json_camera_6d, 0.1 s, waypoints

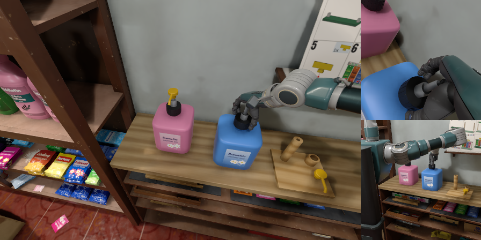R 226 -6 623, 0 70 72, -36 -67 65, 70, tips 15 4 124, 24 89 125, 6 89 125, -10 41 66, -22 39 59. Base. Camera 651, 0 -71 -71
{"arm": {"position": [0.226, -0.006, 0.623], "rotation": [-0.931, 0.263, -0.251, -0.364, -0.666, 0.651], "gripper": 0.070, "thumb": [0.015, 0.004, 0.124], "index": [0.024, 0.089, 0.125], "middle": [0.006, 0.089, 0.125], "ring": [-0.010, 0.041, 0.066], "little": [-0.022, 0.039, 0.059]}, "base": [0.000, 0.000, 0.000]}

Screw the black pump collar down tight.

{"arm": {"position": [0.226, -0.005, 0.624], "rotation": [-0.933, 0.259, -0.249, -0.359, -0.664, 0.656], "gripper": 0.070, "thumb": [0.016, 0.005, 0.124], "index": [0.024, 0.089, 0.125], "middle": [0.006, 0.090, 0.125], "ring": [-0.010, 0.041, 0.065], "little": [-0.021, 0.039, 0.059]}, "base": [0.000, 0.000, 0.000]}
